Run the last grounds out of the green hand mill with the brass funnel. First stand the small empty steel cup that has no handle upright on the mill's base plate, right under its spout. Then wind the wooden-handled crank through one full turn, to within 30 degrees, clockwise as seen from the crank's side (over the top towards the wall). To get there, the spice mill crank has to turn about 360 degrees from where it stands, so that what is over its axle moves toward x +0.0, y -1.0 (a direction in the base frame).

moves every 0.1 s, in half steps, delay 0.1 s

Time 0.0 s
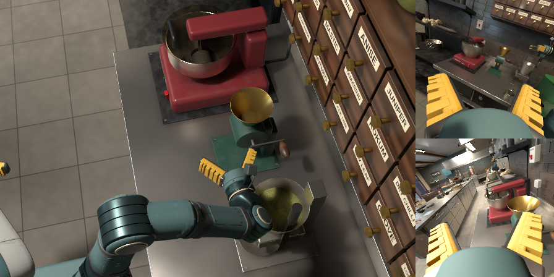C561 R510783392470510595595514529087e461726327 L362801405585509552553486416087e314733325

hold
R494516508500500497500
R484544518499500492500
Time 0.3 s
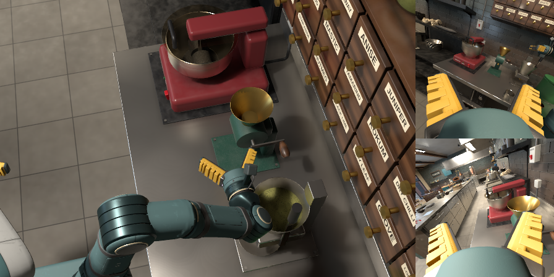C561 R510784392470510595595514529087e462726327 L362801405585509552553486416087e314733325

R477572530495502488500
R472590539489504488500
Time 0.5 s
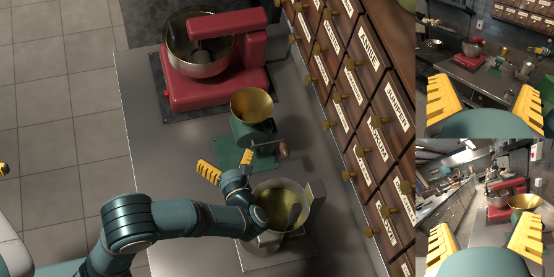C561 R508790395471512595595511528087e463727328 L361801405585509552553486416087e314733325

R465600544485506487500
R460608547479510488500
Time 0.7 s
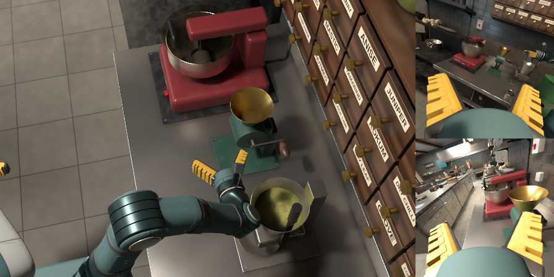C561 R505800399473517595596508526087e466728329 L362801405585509552553486416087e314733325

R459610549475512484500
R454610551473514477500
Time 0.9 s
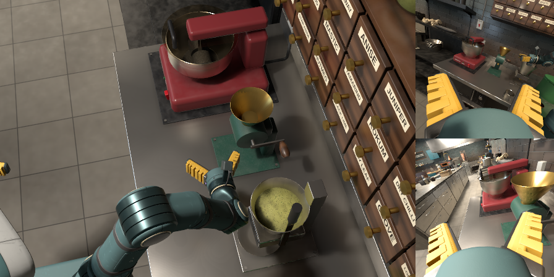C561 R500812405478526594597505522087e470729332 L362801405585509552553486416087e314733325

R454608548469512471500
R451608542465510467500
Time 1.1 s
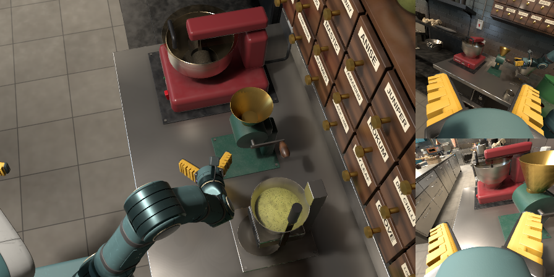C561 R495824410485537592598497517087e474731335 L362801405585509552553486416087e314733325

R449600533459502465500
R449590520455496467500
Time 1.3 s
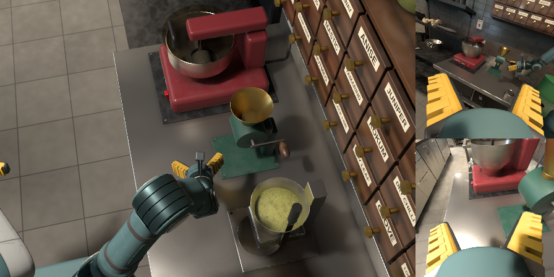C561 R490835415493551586598488516087e477733340 L362801405585509552553486416087e314733325

R446582512451490474500
R444574505445486485500
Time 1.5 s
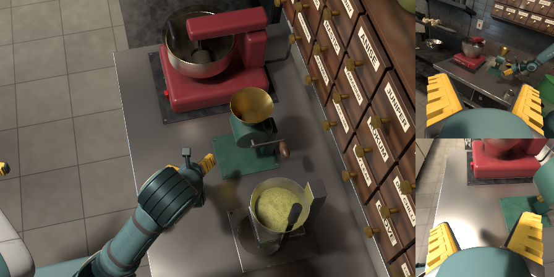C561 R485845416497565576596479521087e479735344 L362801405585509552553486416087e314733325

R439560501441484495500
R436544495438484505500
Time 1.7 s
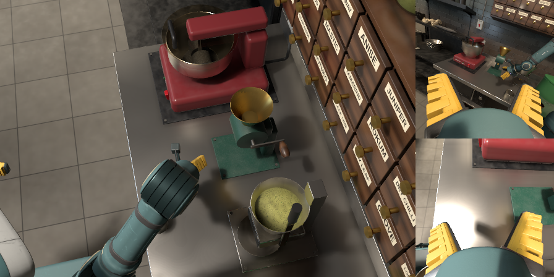C561 R478853417496580560593481531087e480737350 L362801405585509552553486416087e314733325

R438530489438486508500e488510542
R446518483438492505500e493514539
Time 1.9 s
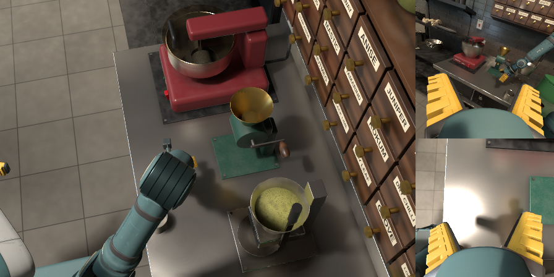C561 R471857416491591541591491540087e479738354 L361801405585509552553486416087e314733325

R457514477436496498500e496518541
R465508470437496488500e491520548
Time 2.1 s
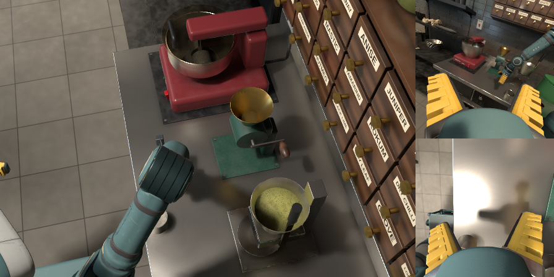C561 R467858415489596525591499543087e478739358 L361801405585509552553486416087e314732325

R470504467440494481500e482520555
R476502464444492473500
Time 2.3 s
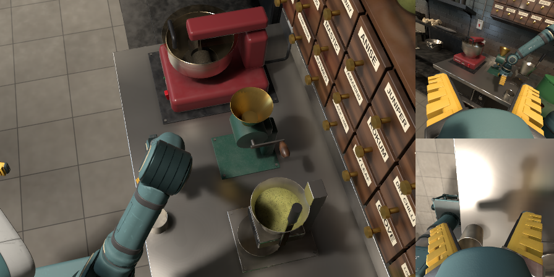C561 R462859411495600496590507543087e477742363 L362801405585509552553486416087e314733325

R479504463446490467500
R479504466449488464500
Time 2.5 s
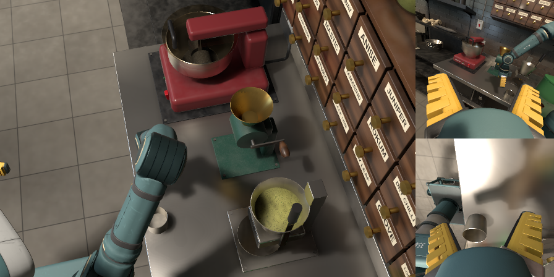C561 R459859407505597476589507545087e474744370 L362801405585509552553486416087e314732325

R479504466449486462500
R480506468449486462500
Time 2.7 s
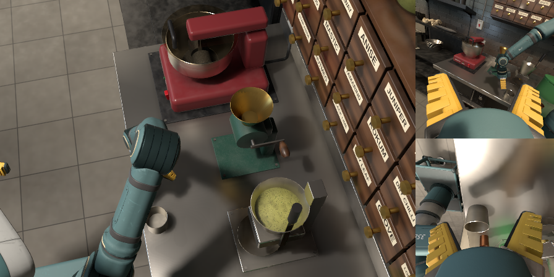C561 R457860403519589459588503548087e470747377 L362801405585509552553486416087e314732325

R482506469452488467500
R486508473456492471500
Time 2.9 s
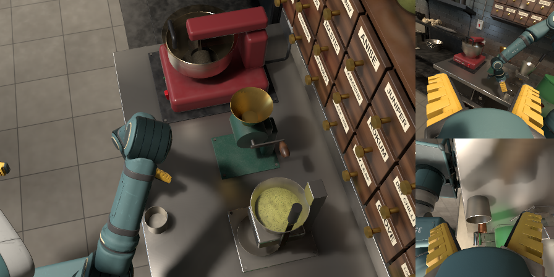C561 R455861400533576445585501552087e465752385 L361801405585509552553486416087e314732325

R490508478461496475500
R491510482467500477500
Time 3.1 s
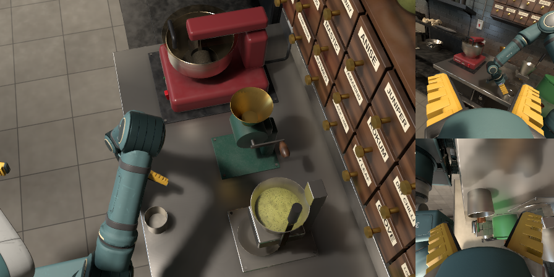C561 R454861398540567437584500554087e461757392 L362801405585509552553486416087e314732325

R493508486476502482500
hold
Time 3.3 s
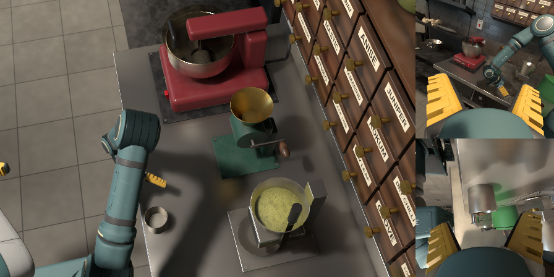C561 R453862395546552428584500554087e458763397 L361801405585509552553486416087e314732325

R500500497496500499500
hold
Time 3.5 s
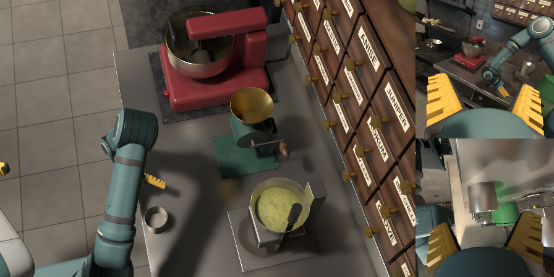C561 R452863395547548426584500554087e456765400 L361801405585509552553486416087e314732325

hold
R508510488
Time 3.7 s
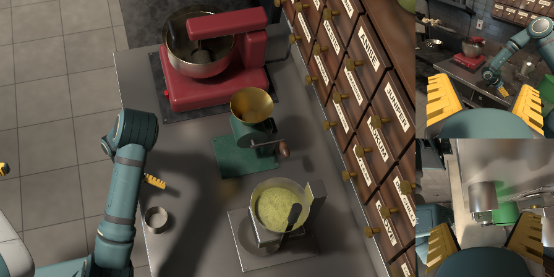C561 R452862395547548426584500554087e456765400 L362801405585509552553486416087e314732325

R516520472
R524528460
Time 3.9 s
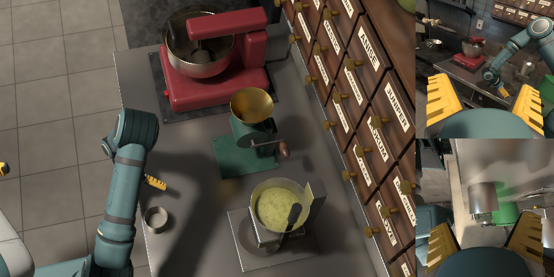C561 R453864393547548426584500554087e456765400 L361801405585509552553486416087e314732325

R525530458500500500496
R521526463
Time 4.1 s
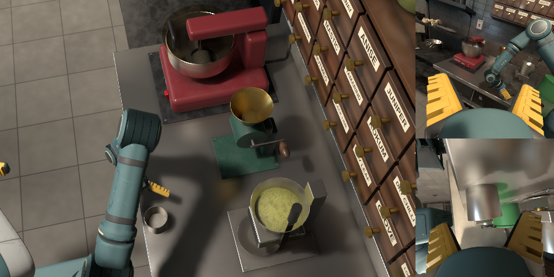C561 R456867389547548426584500554087e458766400 L362801405585509552553486416087e314732325

R516518472
R510508485
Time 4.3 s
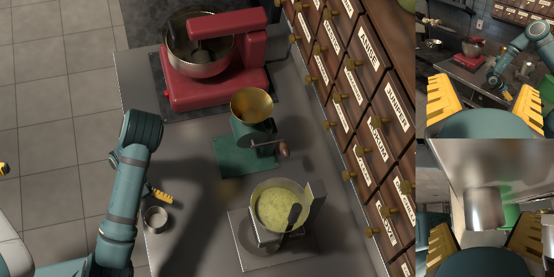C561 R458870385547548426584500554084e459768400 L362801405585509552553486416087e314732325

hold
hold
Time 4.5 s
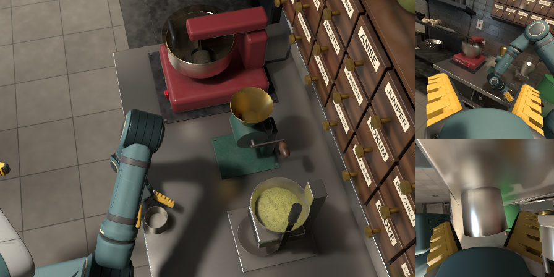C561 R459870384547548426584500554083e460768400 L362801405585509552553486416087e314732325

R498500499500500500473
hold
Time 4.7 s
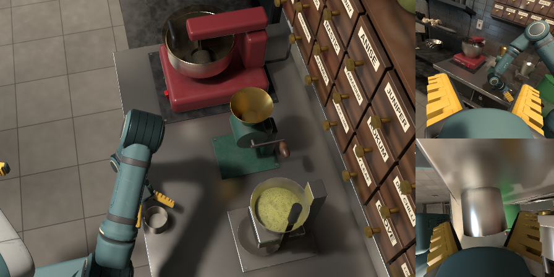C561 R459870384547548426584500554083e460768400 L362801405585509552553486416087e314732325

R500498500
hold
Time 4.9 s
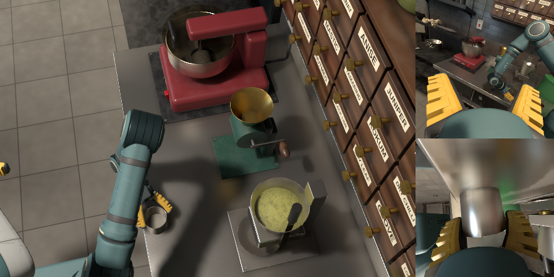C561 R459870383547548426584500554063e460768400 L362801405585509552553486416087e314732325

hold
hold
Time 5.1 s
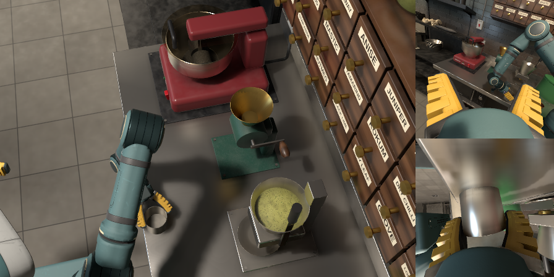C561 R459870384547548426584500554063e460768400 L361801405585509552553486416087e314732325

R508480509500494500490
R519460521500486500500
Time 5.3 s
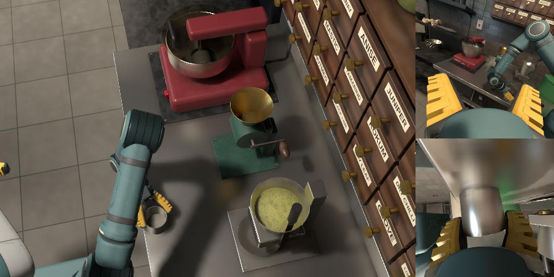C561 R459870384548548426584500554063e460768400 L362801405585509552553486416087e314732325

R537456542501474498500
R558462565500460497500
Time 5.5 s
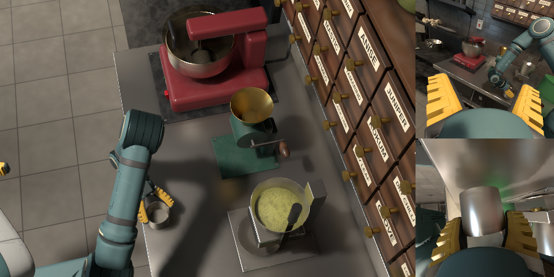C561 R461866386551548429582500558063e460764398 L362801405585509552553486416087e314732325

R569476577498452496500
R573488583500448497500
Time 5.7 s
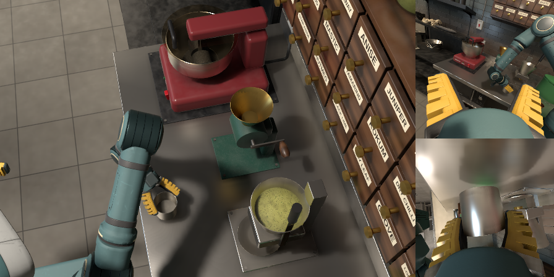C561 R467862392560548436573500568063e460762396 L361801405585509552553486416087e314732325

R572498579498448499500
R575502582500448497500
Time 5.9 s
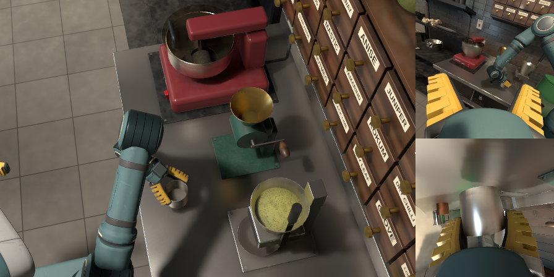C561 R476860403574547452555499583062e460761396 L362801405585509552553486416087e314732325

R573506583500448497500
R575510585500446500500
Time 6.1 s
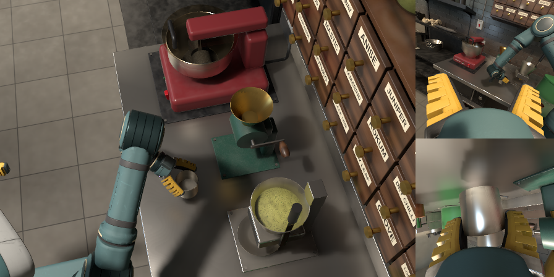C561 R482860409580546462543499590062e460761396 L361801405585509552553486416087e314732325

R575512582500446500500
R573512581501448498500
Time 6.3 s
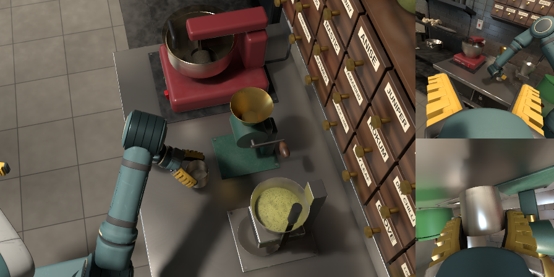C561 R492862421587546482520500598062e462762396 L361801405585509552553486416087e314732325

R572512579500450500500
R567512573498456499500
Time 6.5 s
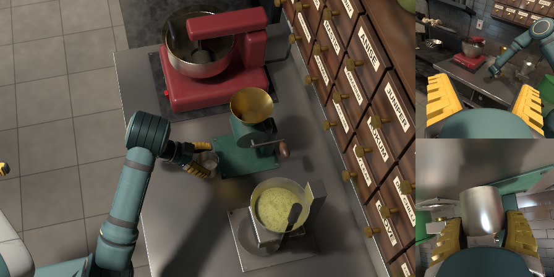C561 R498862427589546495506499600062e464763396 L362801405585509552553486416087e314732325

R554510559500464500500
R539508541500474500500
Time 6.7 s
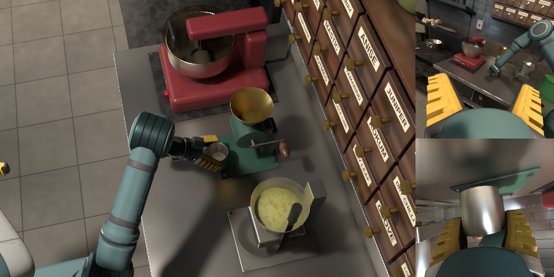C561 R507864437588545511487500599062e466765396 L362801405585509552553486416087e314732325

R520504520500486500500
hold
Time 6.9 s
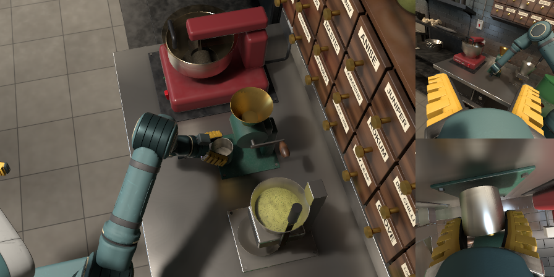C561 R510864440587545517481500598062e468766396 L362801405585509552553486416087e314732325

hold
R500500500
R504500501
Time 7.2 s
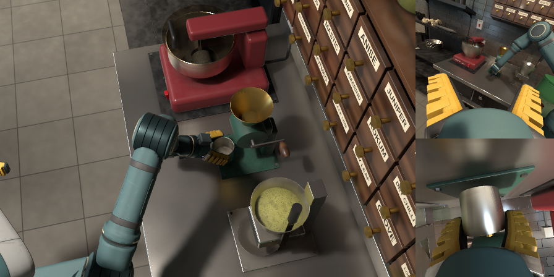C561 R511865441587545519478500598062e468766396 L362801405585509552553486416087e314732325

R519504506
R535506509
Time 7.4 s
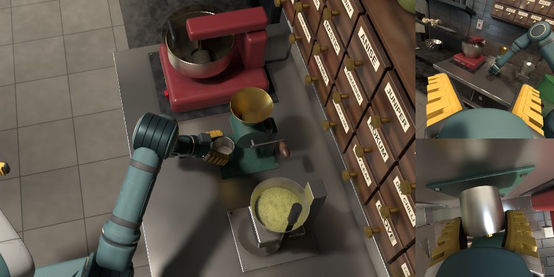C561 R511864441587545519478500598062e468766396 L362801405585509552553486416087e314732325

R546508510e523514498
R552508513e525516498
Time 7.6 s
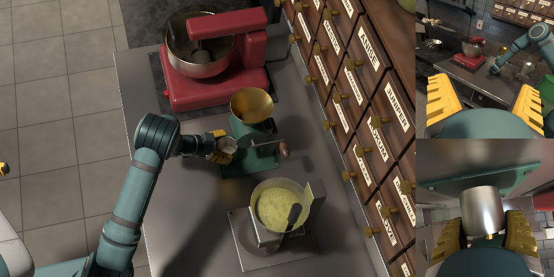C561 R514865441587545519479500598062e469767396 L361801405585509552553486416087e314732325

R553510511
R549510513
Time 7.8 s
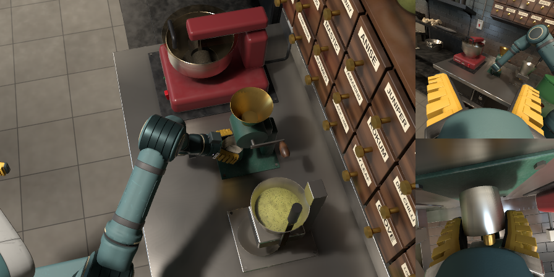C561 R520866443587545519479500598062e472769396 L362801405585509552553486416087e314733325

R539510510
R527508505
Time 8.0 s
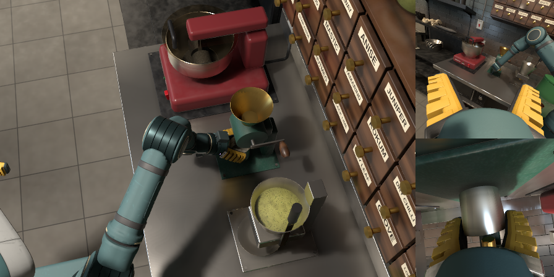C561 R526867445587545519479500598062e474771396 L362801405585509552553486416087e314733325

R513504503
R504504501500500500525
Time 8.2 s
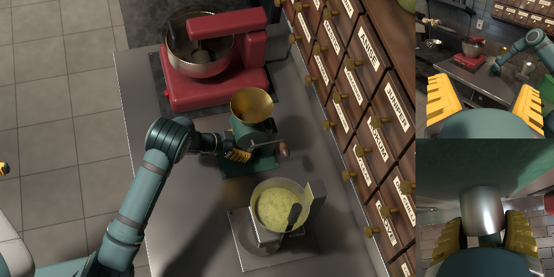C561 R529868445587545519479500598062e475772396 L362801405585509552553486416087e314732325

hold
hold
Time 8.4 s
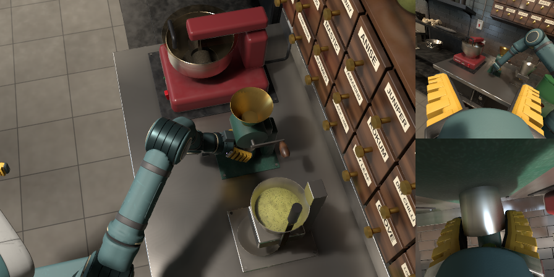C561 R529868445587546519478500598062e475772396 L361801405585509552553486416087e314732325

hold
hold
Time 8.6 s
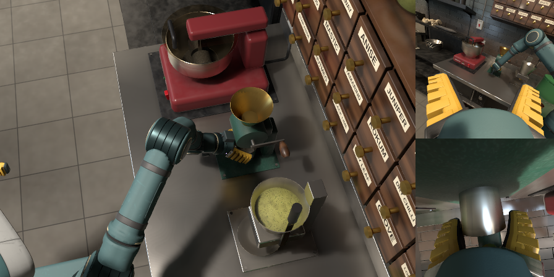C561 R529869445587546519479500598080e475773397 L362801405585509552553486416087e314733325

hold
hold
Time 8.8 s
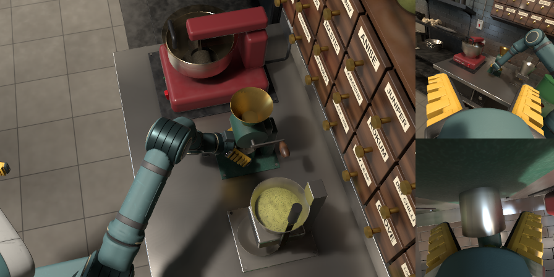C561 R530869445587545519479500598087e475773397 L362801405585509552553486416087e314733325

hold
R475490492493500502500
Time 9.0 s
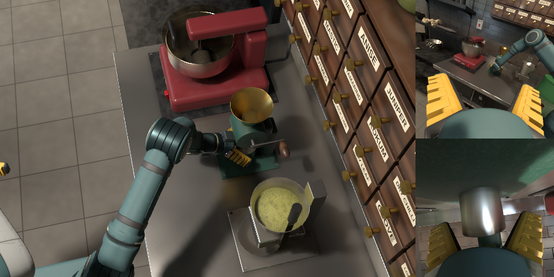C561 R529869445587545519479500598087e475773397 L362801405585509552553486416087e314733325

R452480483482500503500
R451468471466498506500
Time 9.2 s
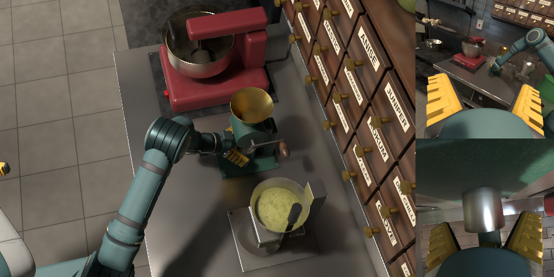C561 R528868445587546518479502598087e475771396 L362801405585509552553486416087e314733325

R463462460451498508496
R479460453441494510500
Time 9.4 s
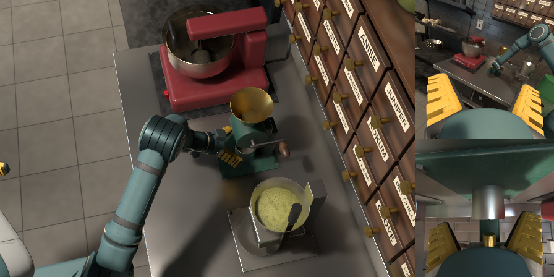C561 R521864441585551512477517596087e472767395 L361801405585509552553486416087e314733325

R492460451441490510486
R503460450441486508500
